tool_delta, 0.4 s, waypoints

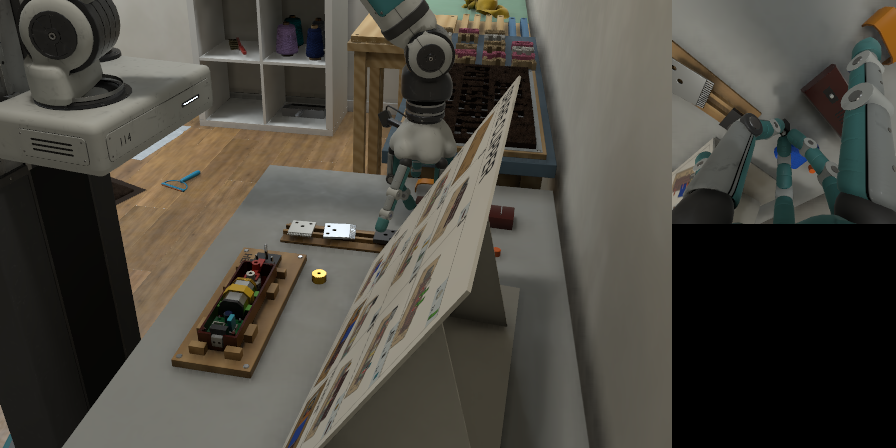R 136 510 960, 0 100 0, 93 0 -36, 9, tips 0 -13 146, 104 -34 137, 7 10 146, -7 10 146, -102 -33 138. Base. Camera 1364, 0 50 87, 100 0 0

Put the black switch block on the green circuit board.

R413438474501500537491t500510494i497501502m495493495r505492495l502501501 B500500500
